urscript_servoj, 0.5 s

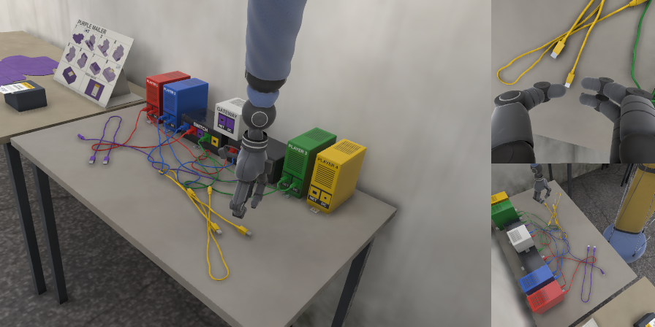R joints 59 100 -106 99 -43 -2 113, 302 -832 71, -1 1 -100, 91 -42 -1, 22, tips 0 -23 158, 15 22 160, -15 22 160. Torso joints 919. Base. Camera -518 -732 673, 86 -9 -50, -4 -99 11
servoj([1.0234, 1.7401, -1.8477, 1.7360, -0.7544, -0.0323, 1.9734])
rq_move(218)
set_thumb([0.000, -0.023, 0.158])
set_index([0.015, 0.022, 0.160])
set_middle([-0.015, 0.022, 0.160])
set_torso([0.919])
set_base([0.000, 0.000, 0.0000])

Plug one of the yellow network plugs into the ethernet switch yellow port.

servoj([0.9732, 1.6540, -1.9001, 1.7086, -0.6478, -0.0692, 2.0123])
set_base([0.000, 0.000, -0.0001])
